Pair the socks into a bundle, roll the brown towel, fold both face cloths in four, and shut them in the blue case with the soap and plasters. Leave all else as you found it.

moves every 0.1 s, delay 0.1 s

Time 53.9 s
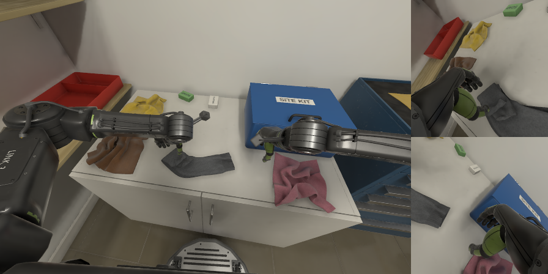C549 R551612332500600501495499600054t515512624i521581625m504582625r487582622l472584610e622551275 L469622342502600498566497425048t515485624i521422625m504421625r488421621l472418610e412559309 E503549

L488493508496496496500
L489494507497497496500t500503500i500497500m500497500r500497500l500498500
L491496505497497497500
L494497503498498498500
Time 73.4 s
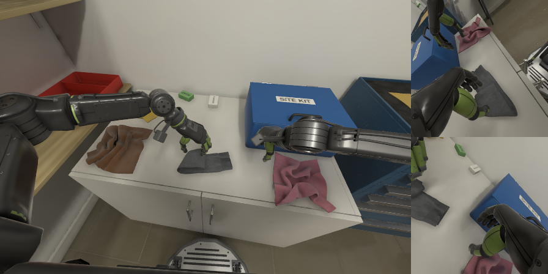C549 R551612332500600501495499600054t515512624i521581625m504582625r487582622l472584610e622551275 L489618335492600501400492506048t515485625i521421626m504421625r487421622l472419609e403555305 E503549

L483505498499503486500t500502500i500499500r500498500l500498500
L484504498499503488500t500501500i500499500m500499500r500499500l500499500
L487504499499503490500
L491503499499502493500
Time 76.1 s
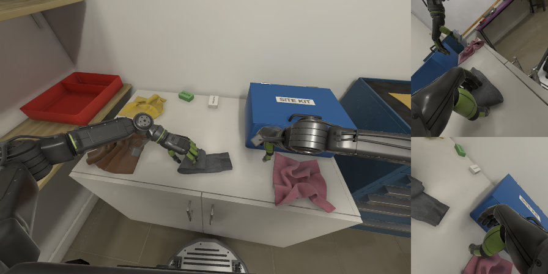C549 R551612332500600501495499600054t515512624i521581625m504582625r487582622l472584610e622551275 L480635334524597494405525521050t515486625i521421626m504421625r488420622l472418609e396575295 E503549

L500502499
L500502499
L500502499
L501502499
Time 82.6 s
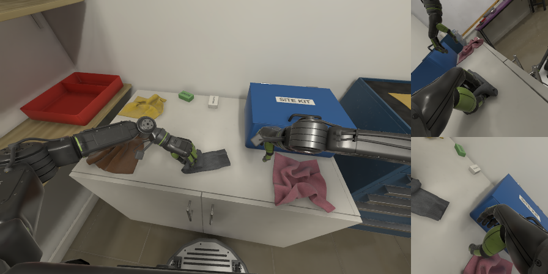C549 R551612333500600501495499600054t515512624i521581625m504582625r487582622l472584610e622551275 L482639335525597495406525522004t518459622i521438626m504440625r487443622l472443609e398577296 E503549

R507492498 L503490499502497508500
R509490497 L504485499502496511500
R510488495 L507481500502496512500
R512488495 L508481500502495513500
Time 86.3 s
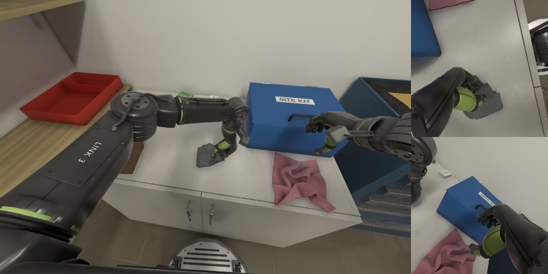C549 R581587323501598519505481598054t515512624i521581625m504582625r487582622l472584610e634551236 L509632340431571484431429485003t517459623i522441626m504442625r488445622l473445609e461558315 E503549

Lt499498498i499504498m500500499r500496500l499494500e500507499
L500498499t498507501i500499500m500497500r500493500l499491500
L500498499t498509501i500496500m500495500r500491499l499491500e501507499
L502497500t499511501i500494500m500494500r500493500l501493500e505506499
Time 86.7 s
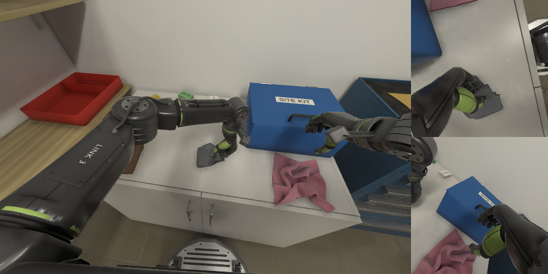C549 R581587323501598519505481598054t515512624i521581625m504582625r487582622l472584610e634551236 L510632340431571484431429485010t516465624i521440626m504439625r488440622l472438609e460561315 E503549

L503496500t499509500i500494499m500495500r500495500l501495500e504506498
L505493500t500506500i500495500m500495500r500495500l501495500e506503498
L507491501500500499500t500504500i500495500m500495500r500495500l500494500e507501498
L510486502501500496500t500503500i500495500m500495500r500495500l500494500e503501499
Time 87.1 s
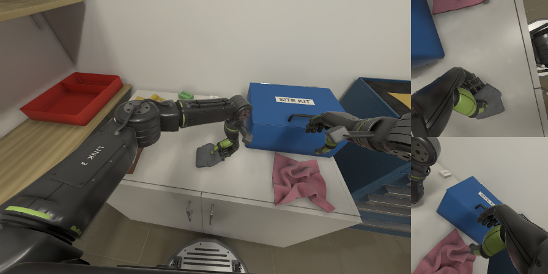C549 R581587323501598519505481598054t515512624i521581625m504582625r487582622l472584610e634551236 L512630340431571484431430485027t515475624i521433625m504432625r487433622l473431609e462563315 E503549

L510482502502500493500t500503500i500496500m500496500r500496500l500495500e495502500
L505482502503500491500r500497500
L500483503503500490500t501503500i500498500m500498500r500498500
L497483504503499489500l500499500
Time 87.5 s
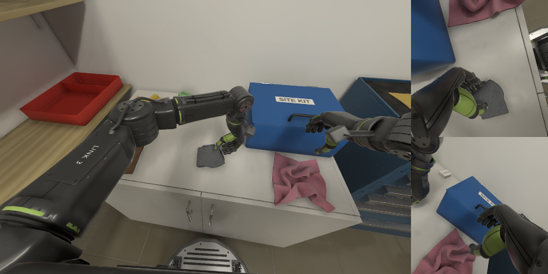C549 R581587323501598519505481598054t515512624i521581625m504582625r487582622l472584610e634551237 L516624342440579487423438483035t515478624i521428625m504428625r487428622l473425609e459563315 E503549

L497483504503499488500t500502500r500499500l500499500
L496483504503500488500r500499500
L495483504503500487500i500499500m500499500r500499500l500499500
L494484504503500485500r500499500
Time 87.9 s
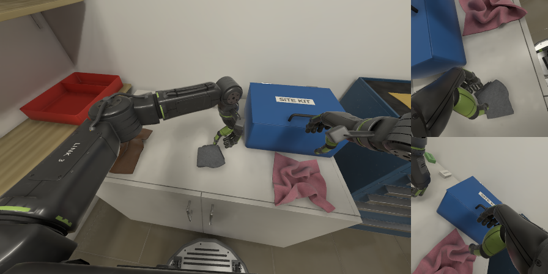C549 R581587323501598519505481598054t515512624i521581625m504582625r487582622l472584610e634551236 L516617344455589491414454480038t515480624i521427625m504427625r487426622l473424609e449561316 E503549

L493485505503500484500t500501500r500499500l500499500
L492484506503500483500
L491484506503500483500
L490486505503501484500
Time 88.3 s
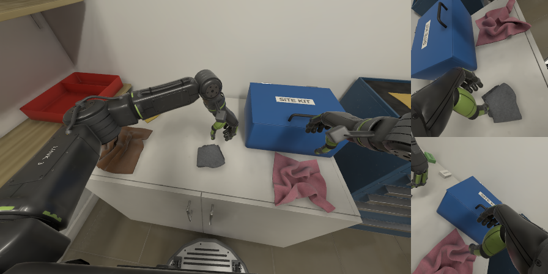C549 R581587323501598519505481598054t515512624i521581625m504582625r487582622l472584610e634551236 L514610347477597495405477478040t515480624i521426625m504426625r487425622l473423609e435563316 E503549

L490488504503500485500
L492490503503500488500e477505493
L494493502502500491500
L497496501
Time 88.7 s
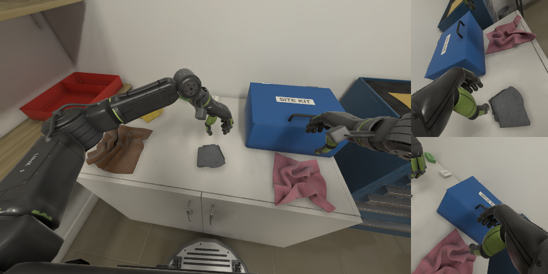C549 R581587323501598519505481598054t515512624i521581625m504582625r487582622l472584610e634551236 L511606349497600500403497478040t515481624i521426625m504426625r487425622l473423609e423566312 E503549

hold
hold
hold
L498499499
hold
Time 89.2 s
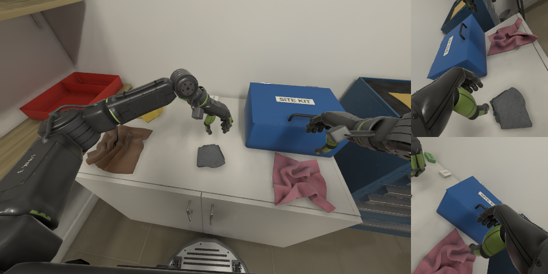C549 R581587323501598519505481598054t515512624i521581625m504582625r487582622l472584610e634551236 L511605349499600500403499478040t515481624i521426625m504426625r487425622l473423609e421567312 E503549

L498499499
L498500498
hold
L499499499
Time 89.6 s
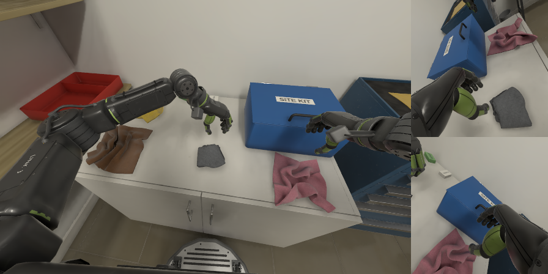C549 R581587323501598519505481598054t515512624i521581625m504582625r487582622l472584610e634551236 L511606349499600500403499478040t515481624i521426625m504426625r487425622l473423609e421567312 E503549

L499499500500500499500
hold
L498499499
R498499500 L498498499 B500500499
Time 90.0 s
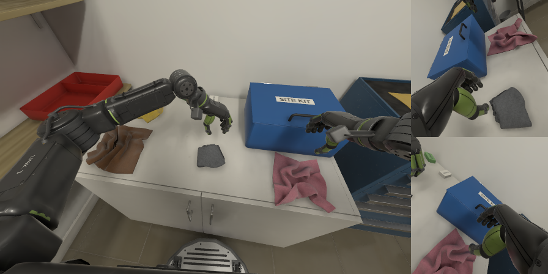C549 R581587323501598519505481598054t515512624i521581625m504582625r487582622l472584610e634551236 L511606349500600500403500478040t515481624i521426625m504426625r487425622l473423609e421567312 E503549

R497499501 L497498499 B500500498
R496499501500499500500 L496499499500499500500 B500500496
R496499501 L494499500 B500500495
R495499502500499500500 L493499500500499500500 B500500494
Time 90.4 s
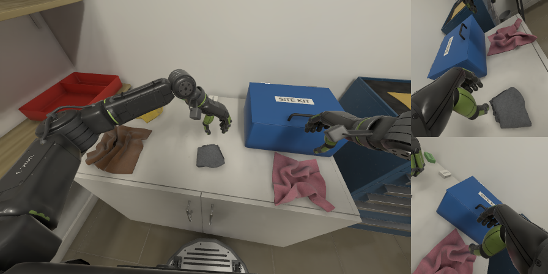C549 R580587324501598519504481598054t515512624i521581625m504582625r487582622l472584610e634551237 L510606349500600500403500477040t515481624i521426625m504426625r487425622l473423609e420567311 E503549

R494499503500498500500 L493499499500498500500 B500500493
R493498504 L492499499 B500500491
R492498504501498500500 L491499500500498500500 B500500490
R491499505501498499500 L490499500500498500500 B500500490
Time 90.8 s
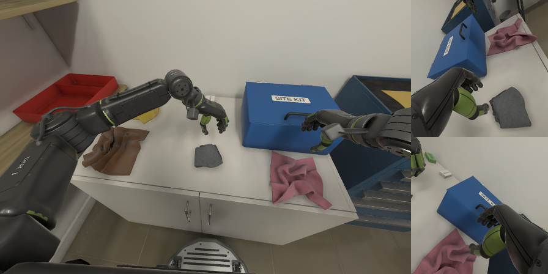C549 R578587326500598519502481598054t515512624i521581625m504582625r487582622l472584610e634550240 L507606349500600500403500475040t515481624i521426625m504426625r487425622l473423609e418567310 E503549

R491499505500498499500 L489499499500498500500 B500500489
R490499506500497500500 L487499500500497500500 B500500487
R489499506500497500500 L487499500500497500500 B500500486
R488499506500497500500e497494513 L487499499500497500500 B500500485
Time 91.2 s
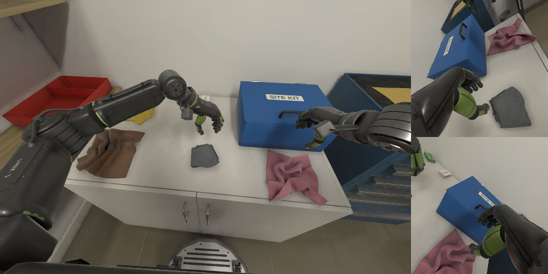C549 R575587328500598519499481598054t515512624i521581625m504582625r487582622l472584610e633549245 L503606350500600499404500471040t515481624i521426625m504426625r487425622l473423609e414567309 E503549

R487498507500497500500 L485499499500497500500 B500500484
R487498508500497500500 L484499498501497500500 B500500483
R486499507500496500500 L484499498500497500500 B500500483
R485499507501496500500 L483499498500496500500 B500500482
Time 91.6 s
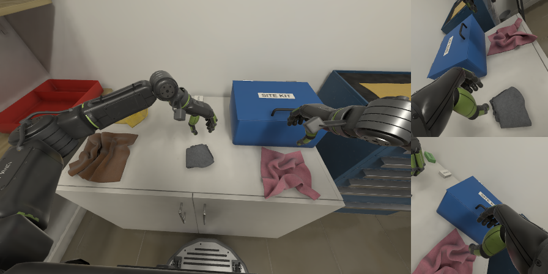C549 R570587332499598519494481598054t515512624i521581625m504582625r487582622l472584610e632547251 L497606350500600500406500467040t515481624i521426625m504426625r487425622l473423609e409567306 E503549

R485499508501496500500 L482499499500496500500 B500500481
R484499508500496500500 L482499498500496500500 B500500480
R483498508500496500500 L482499498500496500500 B500500479
R483498508500496500500 L481499497500496500500 B500500478
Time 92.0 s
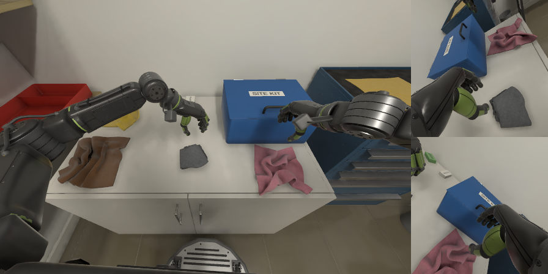C549 R563587336498598519488481597054t515512624i521581625m504582625r487582622l472584610e630546258 L490606349500600500408500462040t515481624i521426625m504426625r487425622l473423609e403567303 E503549

R482499508500496500500 L480499497500496500500 B500500478
R481499508500495500500 L480499496500495500500e483496488 B500500478
R481499508500495500500 L479499496500495500500 B500500477
R481499507501495500500 L479499496500495500500 B500500476
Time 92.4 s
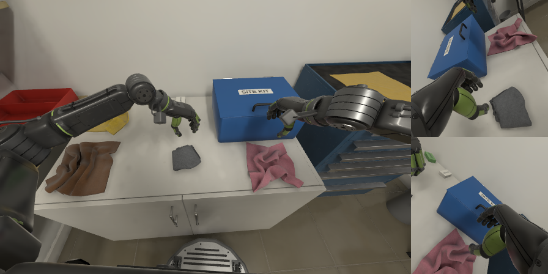C549 R556587340497598519482481596054t515512624i521581625m504582625r487582622l472584610e627545265 L482606348500600500410500455040t515481624i521426625m504426625r487425622l473423609e397567298 E503549

R481499507501495500500e489494517 L479499495500495500500 B500500476
R480499507500495500500 L480499494500496500500 B500500476
R479499507500495501500 L479499494500496500500 B500500475
R479499507500495501500 L479499494500495500500 B500500475
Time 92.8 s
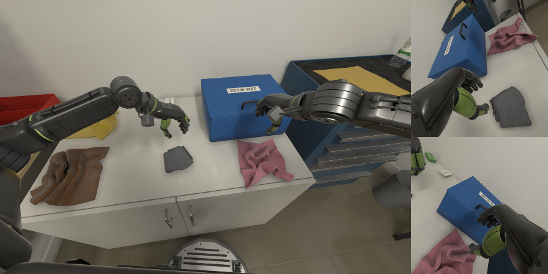C549 R548587343496598519475481595054t515512624i521581625m504582625r487582622l472584610e623543273 L473605346500600500414500449040t515481624i521426625m504426625r487425622l473423609e390566292 E503549

R480499507500495500500 L479499494500495500500 B500500475
R479499506501495500500 L479499494500495500500 B500500475
R479499505501495500500 L479499493500495500500 B500500475
R479499505500495500500 L479499492500495500500 B500500475
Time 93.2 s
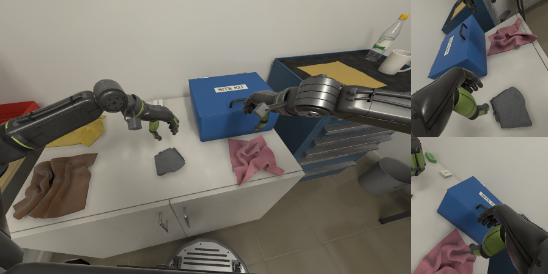C549 R539587347494598518467481593054t515512624i521581625m504582625r487582622l472584610e618542280 L464605344500600500418500443040t515481624i521426625m504426625r487425622l473423609e384565286 E503549

R479499505500496500500 L480499491499495500500 B500500475
R479499504500495500500 L480499492499495500500 B500500475
R479499504500495500500e486496514 L480499492500495500500 B500500475
R480499503500495500500e486496513 L481499491500495500500 B500500476
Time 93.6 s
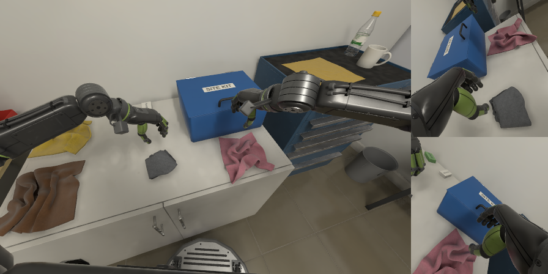C549 R529587349493598518461481590054t515512624i521581625m504582625r487582622l472584610e613542286 L455606341500600499422500437040t515481624i521426625m504426625r487425622l473423609e379563278 E503549

R480499503501495500500e487498512 L481499490500495500500 B500500476
R480499503501495501500e486500512 L482499490500495500500 B500500476
R480499502500496501500 L483499490500495500500 B500500477
R481499501500496500500 L483499490500496501500 B500500477
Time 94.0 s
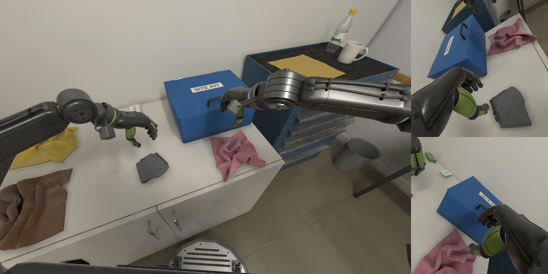C549 R520587351491598517454481587054t515512624i521581625m504582625r487582622l472584610e607541292 L446606337501600500427500431040t515481624i521426625m504426625r487425622l473423609e374561269 E503549

R482499501500496500500 L483499490500496501500 B500500478
R482499501500495500500 L484499490500496500500 B500500478
R482499501500495500500 L485499490500496500500 B500500479
R483499500501496500500 L486499490500496500500 B500500480
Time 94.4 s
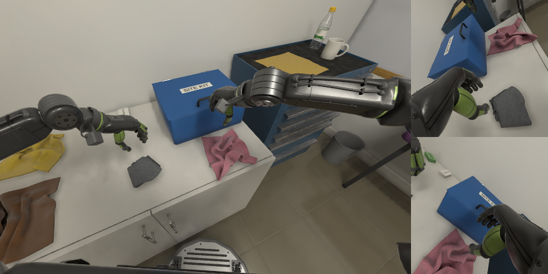C549 R512587352490598516449481584054t515512624i521581625m504582625r487582622l472584610e601541296 L439606333500600500432500427040t515481624i521426625m504426625r487425622l473423609e371559261 E503549

R484498500501497501500 L487499491500496500500 B500500481
R485498500500496501500 L488499491500496500500 B500500481
R486499500500496500500e489497506 L488499490500496500500 B500500481
R486500499500497500500e489498506 L488499491500497500500 B500500483
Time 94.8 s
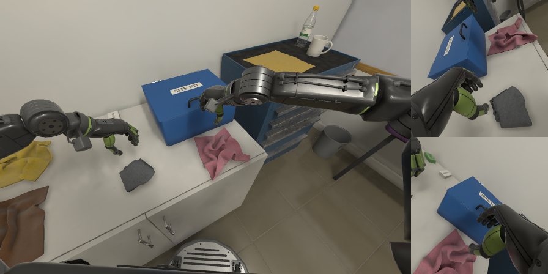C549 R504587352489598516444481580054t515512624i521581625m504582625r487582622l472584610e596541300 L433606330500600500437500423040t515481624i521426625m504426625r487425622l473423609e369556254 E503549

R486499499500497500500e488497506 L489499491500497500500 B500500484
R488498499500497500500e490499505 L490499491500497500500 B500500485
R489498499501497500500e490501505 L491499492500497500500 B500500485
R490499498e492500504 L492498492 B500500487
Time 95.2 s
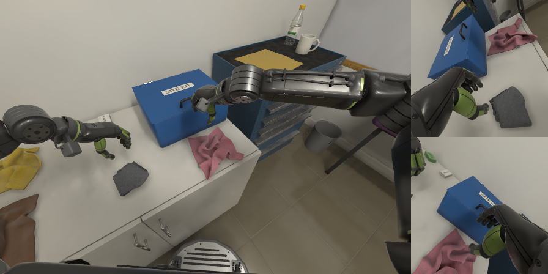C549 R498587353489598515440481578054t515512624i521581625m504582625r487582622l472584610e591540302 L428606326500600500441500420040t515481624i521426625m504426625r487425622l473423609e368553247 E503549

R490499498500498501500 L493498493500498501500 B500500488
R491499499500497500500 L493499493500497501500 B500500489
R492499499 L495499494500498500500 B500500490
R493499498500498500500 L495499494500498500500 B500500491
